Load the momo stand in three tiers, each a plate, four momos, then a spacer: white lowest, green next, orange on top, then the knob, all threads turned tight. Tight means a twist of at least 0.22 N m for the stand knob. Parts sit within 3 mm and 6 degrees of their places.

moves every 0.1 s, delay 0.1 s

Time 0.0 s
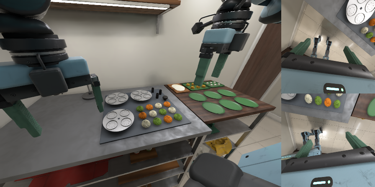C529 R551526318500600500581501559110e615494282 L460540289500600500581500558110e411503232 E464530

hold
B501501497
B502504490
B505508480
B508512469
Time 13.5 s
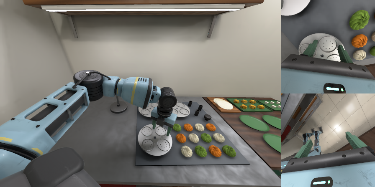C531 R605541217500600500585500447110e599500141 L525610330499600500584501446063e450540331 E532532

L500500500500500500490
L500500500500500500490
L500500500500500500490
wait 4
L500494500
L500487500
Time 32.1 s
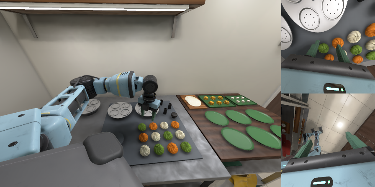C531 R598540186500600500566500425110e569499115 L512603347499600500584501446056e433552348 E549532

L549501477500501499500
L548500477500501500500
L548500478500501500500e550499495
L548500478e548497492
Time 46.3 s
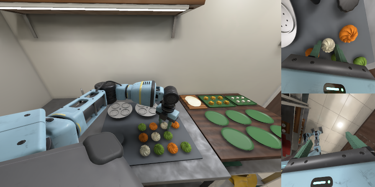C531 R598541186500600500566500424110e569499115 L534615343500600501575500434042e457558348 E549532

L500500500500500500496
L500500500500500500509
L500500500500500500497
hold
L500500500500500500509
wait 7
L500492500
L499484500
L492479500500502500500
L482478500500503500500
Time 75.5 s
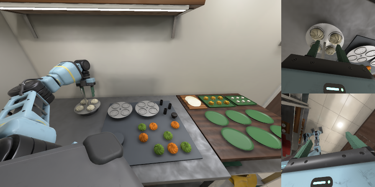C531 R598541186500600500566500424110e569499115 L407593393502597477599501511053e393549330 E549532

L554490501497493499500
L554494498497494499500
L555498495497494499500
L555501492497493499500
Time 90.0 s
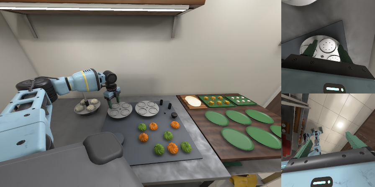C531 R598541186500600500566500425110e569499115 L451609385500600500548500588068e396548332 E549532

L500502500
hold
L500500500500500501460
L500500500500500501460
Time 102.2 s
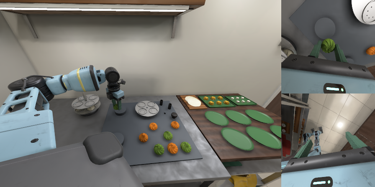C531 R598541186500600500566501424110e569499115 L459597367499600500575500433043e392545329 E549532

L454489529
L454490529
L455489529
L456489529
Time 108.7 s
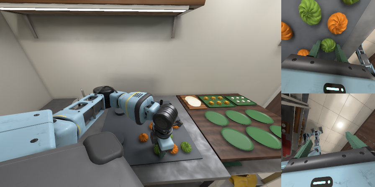C531 R598541186500600500566500424110e569500115 L520615308500600500519500402048e453564347 E549532

hold
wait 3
L500501500500500500497
L500501500500500500496
L500501500500500500509
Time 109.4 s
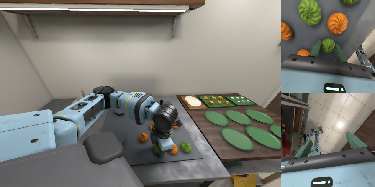C531 R598541186500600500566500424110e569500115 L520615309500600500519500402044e453564347 E549532

L500501500500500500497
L500500500500500500496
L500500500500500500509
L500500500500500500497
hold
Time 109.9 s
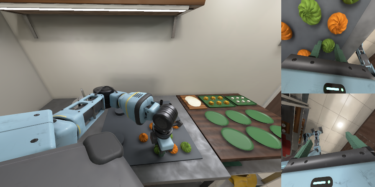C531 R598541186500600500566500424110e569499115 L520615308500600500519500402042e453564347 E549532

hold
L500500500500500500496
L500500500500500500509
L500500500500500500497
L500500500500500500496
L500500500500500500509
hold
L500500500500500500497
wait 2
L500500500500500500509
hold
L500500500500500500497
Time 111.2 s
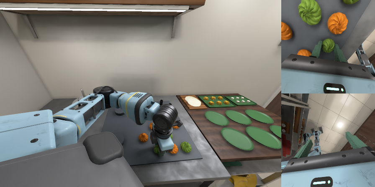C531 R598541186500600500566500424110e569499115 L520615308500600500519500402039e453564347 E549532

L500500500500500500509
L500500500500500500509
hold
hold
L500500500500500500509
hold
hold
L500500500500500500509
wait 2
L500492500500500500509
L499483501
L491479504
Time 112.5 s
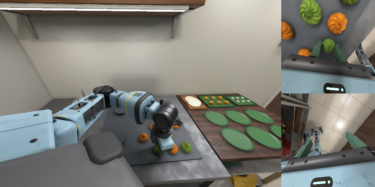C531 R598541186500600500566500424110e569499115 L520613308500600500519500402040e453564347 E549532

L481478509
L468479515e462483503
L459479519500500500509
L453482521
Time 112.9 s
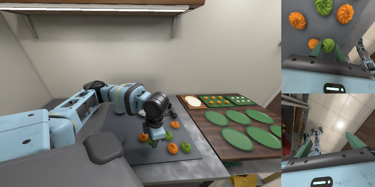C531 R598541186500600500566501424110e569499115 L510604313501600501519500402041e444558348 E549532

L451485523
L450488524
L451490523
L450491523
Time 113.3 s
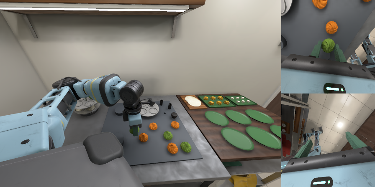C531 R598541186500600500566501424110e569499115 L488597323501600500519500402041e417552344 E549532

L450493523500500501500
L449494524
L449495524e453488459
L449494524e461492459
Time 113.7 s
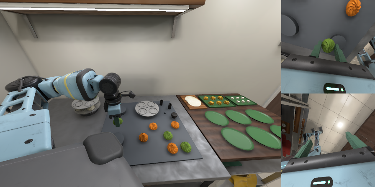C531 R598541186500600500566501424110e569499115 L467594334500600500519500402041e393545329 E549532

L449494524
L450495523
L450495523
L449494524
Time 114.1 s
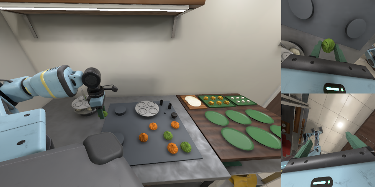C531 R598541186500600500566501424110e569499115 L445592344500600500519500402041e377541311 E549532

L450494524e487498474
L450495523e490502479
L450495523
L450495524
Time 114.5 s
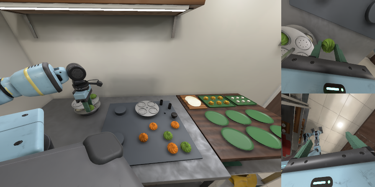C531 R598541186500600500566501425110e569500115 L423590354500600500519500402041e371540299 E549532

L450495524
L451494523e499501497
L454495522
L465497516
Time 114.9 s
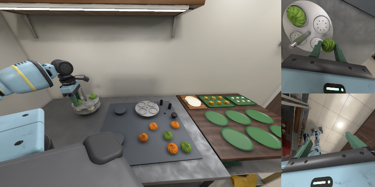C531 R598541186500600500566501424110e569499115 L401587365500600500519500402041e369539295 E549532

L478497511
L490498506
hold
hold
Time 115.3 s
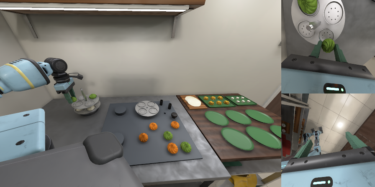C531 R598541186500600500566500425110e569499115 L392586369499600500519500402041e369539296 E549532

hold
L503505504
L506510507499500500500
L507516508
L506519507
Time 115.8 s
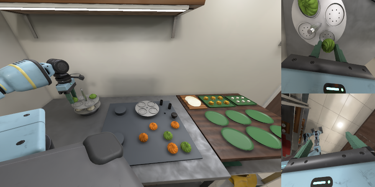C531 R598541186500600500566500424110e569499115 L394588370499600500519500402041e370539298 E549532

L503515504
L501509501500500500513
hold
hold
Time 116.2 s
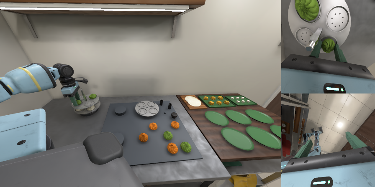C531 R598541186500600500566500424110e569499115 L395595372499600499519499402047e371540300 E549532

hold
hold
hold
L500492500
L501484499e500501500
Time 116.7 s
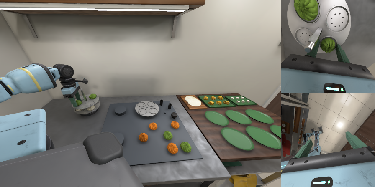C531 R598541186500600500566500424110e569499115 L395595372499600499519499402054e371540300 E549532

L507481491500501500500e498502496
L515482482e496498490
L523484471e494496484
L529486463500501500500e493498481
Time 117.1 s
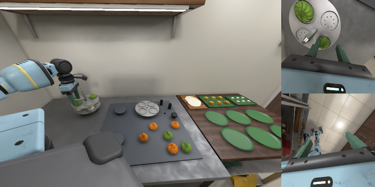C531 R598541186500600500566500424110e569499115 L400587367499600500518500402054e370540297 E549532

L533487460e494499483
L536489460e496499488
L540492463499501500500e499500497
L544496467500502500503
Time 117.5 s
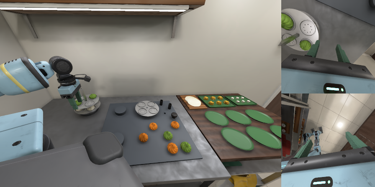C531 R598541186500600500566500424110e569499115 L415581350499600500517500401054e367539291 E549532

L547500473
L550503477499501499500
L552506482499501499500e516502537
L553508486e520506544
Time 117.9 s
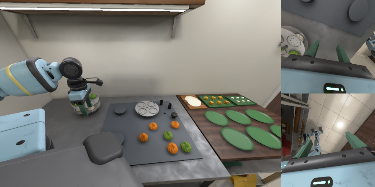C531 R598541186500600500566500425110e569499115 L435581338499600500515501401057e370538296 E549532

L554509488499502499500e527508549
L554510488
L553510488500501500500
L553510488500501500500
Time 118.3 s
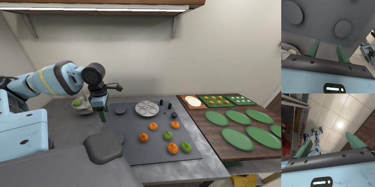C531 R598541186500600500566500424110e569499115 L458586333499600500513500401057e381541317 E549532

L553510488500501499500
L553510489500501499500
L553510489
L553510488500501500500
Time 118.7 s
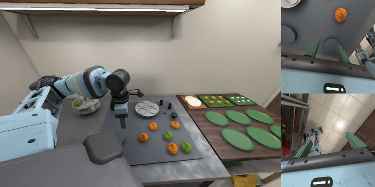C531 R598541186500600500566500425110e569499115 L481590327499600500511500401057e403548337 E549532

L554509488500502499500e563514522
L553509488500502499500e560511516
L553509488
L552510488500501500500
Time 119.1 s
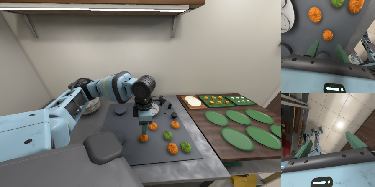C531 R598541186500600500566500424110e569499115 L504594322499600500509500400057e430555347 E549532

L553510488
L553510488500502499500e556506496
L553509488e550495495
L553509488500501499500e549493492
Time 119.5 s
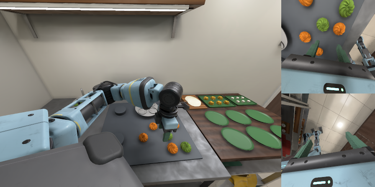C531 R598541186500600500566500425110e569499115 L527598317499600500507500400057e456559348 E549532

L551509489500501499500
L548508489
L536507492500501500500
L524504495
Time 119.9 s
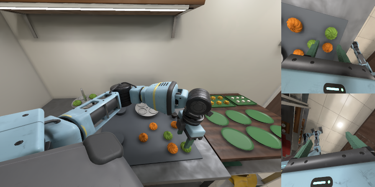C531 R598541186500600500566500424110e569499115 L548602312500600500506500400057e477558343 E549532

L511502499
hold
L500500501500500499500
hold
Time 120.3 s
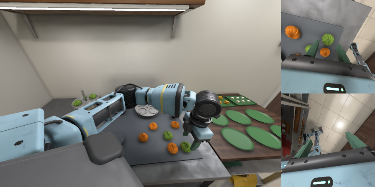C531 R598541186500600500566500425110e569499115 L553603311500600500506500400057e483559340 E549532

L500501500
L499506500
L499513500
L500521501
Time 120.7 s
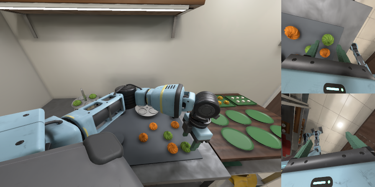C531 R598541186500600500566500425110e569499115 L553605311500600500506500400057e482559340 E549532

L501526501500500500497
L500522500
L500514500
L500506500501500500497
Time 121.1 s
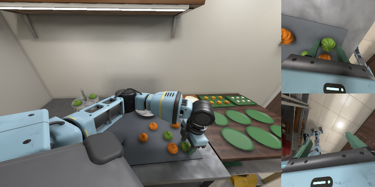C531 R598541186500600500566500425110e569499115 L553614311500600500506500400054e481564340 E549532

hold
L500501500500500500497
L500500500
L500500500500500500497
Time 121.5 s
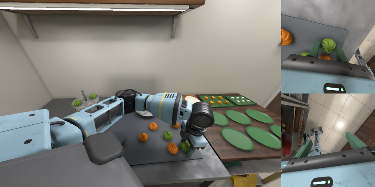C531 R598541186500600500566500425110e569499115 L553615311500600500506500400048e482565340 E549532

hold
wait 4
L500500500500500500497
L500500500500500500496
L500500500500500500509
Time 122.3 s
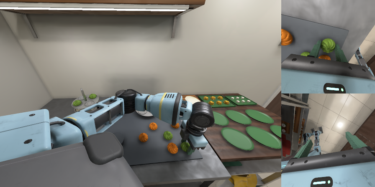C531 R598541186500600500566500425110e569499115 L553615311500600501506501400045e482565340 E549532

L500500500500500500497
L500500500500500500509
hold
L500500500500500500509
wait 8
L500492500
L499483501
L492478503e493486506
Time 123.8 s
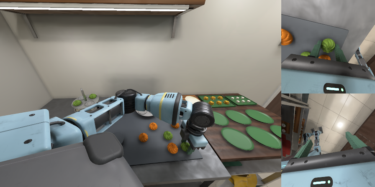C531 R598541186500600500566500425110e569499115 L553614311500600501506501400043e482564340 E549532

L483476507
L472474512
L463473517
L457475519
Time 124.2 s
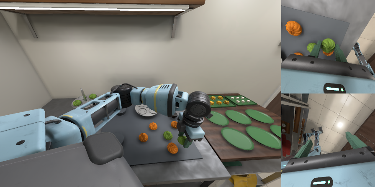C531 R598541186500600500566501425110e569499115 L546603314500600501506501400043e475559343 E549532

L455477520
L453481521
L451485521e447490506
L450490522e444490502
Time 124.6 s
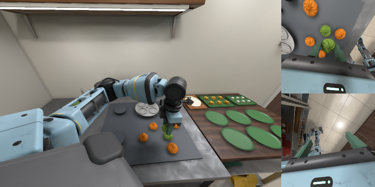C531 R598541186500600500566501424110e569499115 L527594323500600501506501400043e456555348 E549532

L450493522
L449495522
L449497522
L450498522
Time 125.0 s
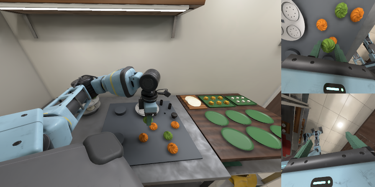C531 R598541186500600500566501424110e569499115 L505590332500600500506500400043e431552348 E549532

L450498522
L450498522
L449498522
L450498522
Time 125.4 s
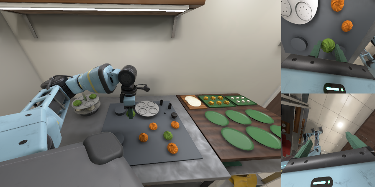C531 R598541186500600500566501424110e569499115 L483589342500600500506500400043e407549339 E549532

L450497522
L450497522
L450498522e469493470
L450498522e473496471
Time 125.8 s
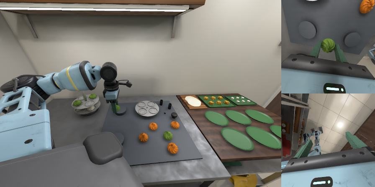C531 R598541186500600500566501424110e569499115 L461588352500600500506500400043e389544326 E549532

L449498522e478495473
L450498522e481496475
L450498522e485498479
L451498521
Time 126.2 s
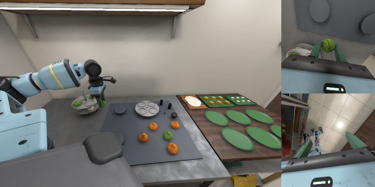C531 R598541186500600500566501424110e569499115 L439587362500600500506500400043e379541314 E549532

L454498520
L465499515
L478499510
L490499505
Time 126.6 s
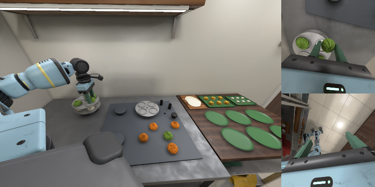C531 R598541186500600500566500424110e569500115 L420587370500600500506500400043e375541308 E549532

hold
L500500500
hold
L499501500
